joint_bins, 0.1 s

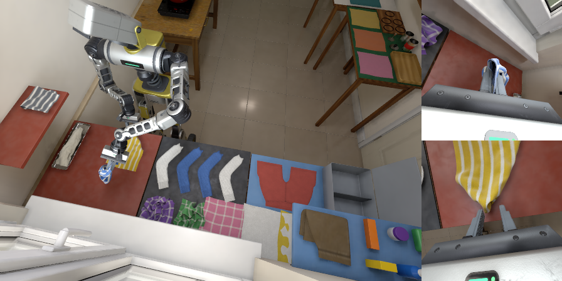R joints 1 16 -54 128 -10 -99 47, 294 -53 848, 43 3 -90, 10 -99 2, 35. L joints 96 22 -113 92 38 -45 118, 606 19 1016, 74 -27 -61, 6 -88 46, 4. Torso joints 472. Base. Camera 779 552 1980, -43 -9 -90, -24 97 2

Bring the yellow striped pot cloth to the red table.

127 131 133 132 133 127 127 85 122 120 129 115 125 133 127 0 128 128 128 128
